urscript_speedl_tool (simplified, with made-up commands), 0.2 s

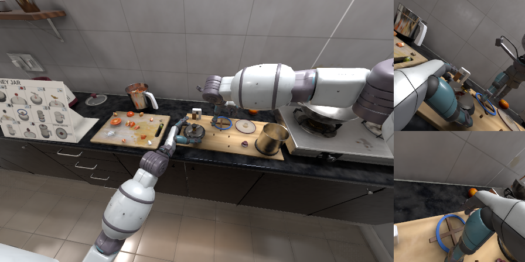R 148 489 557, 0 100 -1, 81 1 58, 119, tips 21 -13 152, 33 129 154, 9 129 155. L -18 505 460, 86 31 41, 39 13 -91, 118, tips 24 -3 155, 38 -152 142, 7 -131 154. Base. Head 10 47. Camera 546, 0 73 68, 100 0 0

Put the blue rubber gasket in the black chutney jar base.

right: speedl(in_tool([0.006, 0.003, 0.061, 0.00, 0.00, 0.00]), a=5)
right: rq_move(3)
right: set_thumb([0.000, 0.000, 0.000])
right: set_index([0.000, 0.000, 0.000])
right: set_middle([0.000, 0.000, 0.000])
left: speedl(in_tool([0.000, 0.000, 0.000, 0.00, 0.00, 0.00]), a=5)
left: rq_move(34)
left: set_thumb([0.000, 0.000, 0.000])
left: set_index([0.000, 0.000, 0.000])
left: set_middle([0.000, 0.000, 0.000])
set_base([0.000, 0.000, 0.00])
set_head([0.00, 0.00])
